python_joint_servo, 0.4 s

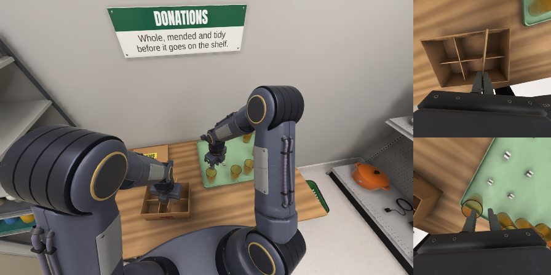R joints -16 41 -16 106 -15 37 -16, 448 -174 124, -1 1 -100, 53 -85 -2, 26. L joints -57 43 -35 125 10 29 -6, 329 62 138, 0 0 -100, -42 -91 0, 2. Torso joints 586. Base. Head -15 47. Camera 49 -22 799, 65 -18 -74, -26 -96 0
right.servo_j([-0.278, 0.708, -0.273, 1.859, -0.265, 0.643, -0.278])
right.gripper.move(0.026)
left.servo_j([-0.987, 0.744, -0.604, 2.176, 0.175, 0.498, -0.113])
left.gripper.move(0.002)
torso.move(0.586)
base.move(0.000, 0.000, 0.000)
head.move(-0.266, 0.825)

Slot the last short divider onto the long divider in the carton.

left.servo_j([-1.004, 0.774, -0.617, 2.179, 0.231, 0.478, -0.024])
left.gripper.move(0.000)
